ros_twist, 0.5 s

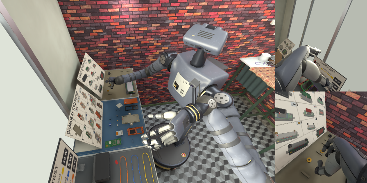R 476 -514 930, 28 -21 -94, -4 -98 21, 17, tips 16 24 105, 17 68 106, 6 44 73, -10 40 64, -22 39 58. L 484 245 1408, 80 -46 -38, -58 -73 -35, 96, tips 15 12 123, 21 -106 124, 4 -106 125, -13 -107 122, -28 -104 102. Base. Camera 613 428 1805, -29 -63 -72, -91 40 1

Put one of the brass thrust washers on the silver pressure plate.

right_twist: {linear: {x: 0.020, y: -0.011, z: -0.036}, angular: {x: 0.15, y: 0.20, z: 0.02}}
right_gripper: {position: 0.019}
right_thumb: {thumb_x: -0.001, thumb_y: -0.012, thumb_z: 0.004}
right_index: {index_x: -0.003, index_y: 0.014, index_z: 0.007}
right_middle: {middle_x: 0.000, middle_y: 0.000, middle_z: 0.006}
right_ring: {ring_x: 0.000, ring_y: 0.000, ring_z: 0.006}
right_little: {little_x: 0.000, little_y: 0.000, little_z: 0.006}
left_twist: {linear: {x: 0.000, y: 0.000, z: 0.000}, angular: {x: 0.00, y: 0.00, z: 0.00}}
left_gripper: {position: 0.096}
left_thumb: {thumb_x: 0.000, thumb_y: 0.000, thumb_z: 0.000}
left_index: {index_x: 0.000, index_y: 0.000, index_z: 0.000}
left_middle: {middle_x: 0.000, middle_y: 0.000, middle_z: 0.000}
left_ring: {ring_x: 0.000, ring_y: 0.000, ring_z: 0.000}
left_little: {little_x: 0.000, little_y: 0.000, little_z: 0.000}
cmd_vel: {linear: {x: 0.000, y: 0.000}, angular: {z: 0.000}}
